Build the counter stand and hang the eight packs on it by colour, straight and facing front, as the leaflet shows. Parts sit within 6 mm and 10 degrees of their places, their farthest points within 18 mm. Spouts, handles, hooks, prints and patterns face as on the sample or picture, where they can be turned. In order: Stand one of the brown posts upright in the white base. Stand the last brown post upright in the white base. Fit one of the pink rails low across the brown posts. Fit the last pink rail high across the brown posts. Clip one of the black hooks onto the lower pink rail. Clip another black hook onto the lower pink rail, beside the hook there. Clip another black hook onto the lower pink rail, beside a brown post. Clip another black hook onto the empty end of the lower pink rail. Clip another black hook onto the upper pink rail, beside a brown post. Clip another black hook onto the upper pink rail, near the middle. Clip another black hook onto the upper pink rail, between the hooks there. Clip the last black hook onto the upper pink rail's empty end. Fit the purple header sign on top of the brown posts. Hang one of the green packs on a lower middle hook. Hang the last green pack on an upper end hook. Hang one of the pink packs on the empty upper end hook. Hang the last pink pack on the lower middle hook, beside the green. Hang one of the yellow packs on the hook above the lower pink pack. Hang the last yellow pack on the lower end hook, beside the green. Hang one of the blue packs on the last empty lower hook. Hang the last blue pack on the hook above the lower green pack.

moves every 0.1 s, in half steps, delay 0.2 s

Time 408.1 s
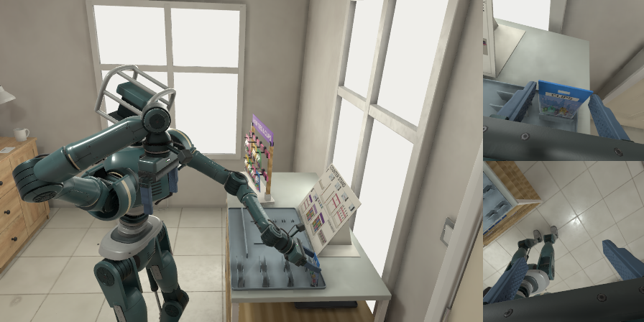C522 R451612442500600500468500405110e387592426 L577716514582556506506502400078e499664575

hold
L500500500500500500496
hold
L500500500500500500496
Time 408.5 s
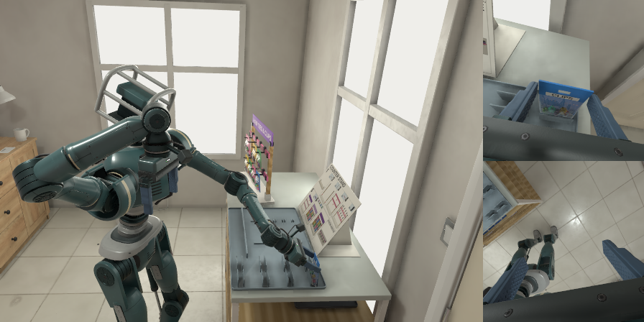C522 R451612442500600500468500405110e387592426 L577716514582556506506502400070e499664575

hold
L500500500500500500496
hold
L500500500500500500506
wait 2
L500492500
L500482500
L500464500
L499452502e515472514
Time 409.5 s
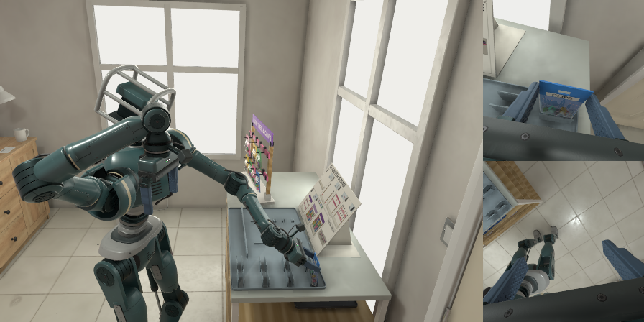C522 R451612442500600500468500405110e387592426 L577715514582556506505502400069e499663576

L494440513
L486438525
L474446543500498500500
L464454562
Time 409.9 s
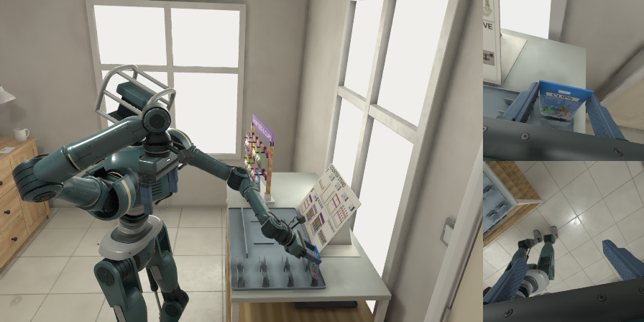C522 R451612442500600500468500405110e387592426 L576704516582556506505502400069e503658582

L458462578500496500500
L453468589
L452474595
L454478596501496503500
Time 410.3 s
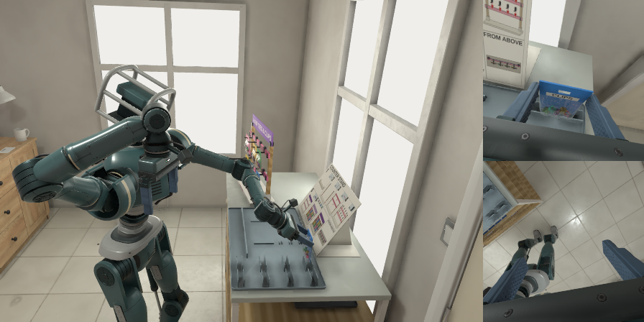C522 R451612442500600500468500405110e387592426 L568694529582556507507502400069e506655601

L455480597
L455480597500496500500
L457480598
L459480600500496500500
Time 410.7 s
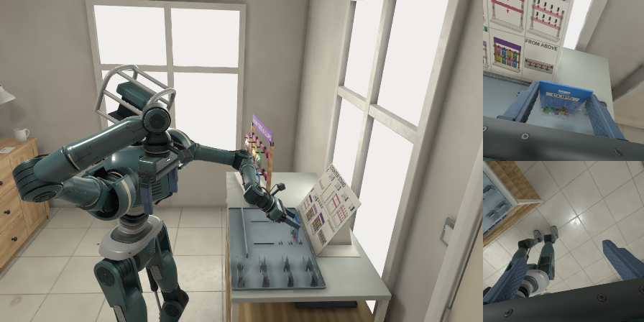C522 R451612442500600500468500405110e387592426 L558689550582557508509502400069e502653622

L460482601
L459484602
L465484601502496501500
L471486603
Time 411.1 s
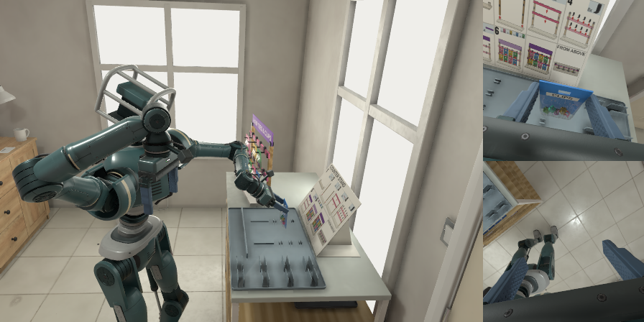C522 R451612442500600500468500405110e387592426 L549685571582557509510502401069e493649643

L479488606500496500500
L484488609
L489488608500498500500
L491488609500496500500
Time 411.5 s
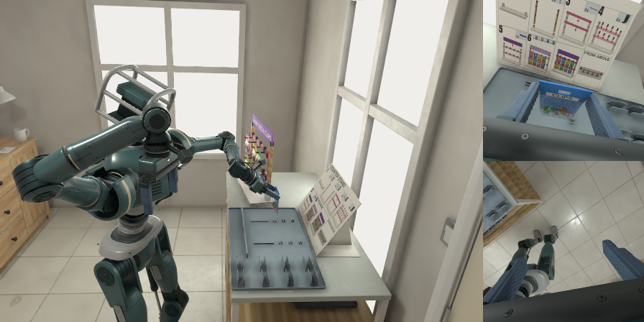C522 R451612442500600500468500405110e387592426 L543682593581557512513502401069e476643661

L489488608
L486490605
L480488604500498500500e389466535
L472488604e386470524
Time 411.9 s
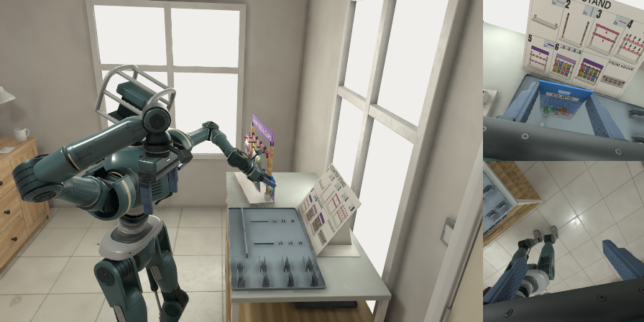C522 R451612442500600500468500405110e387592426 L541679616581557513515502401069e454634672

L463486600500496500500e386470514
L454486599e382466504
L449484593
L442484591500498500500
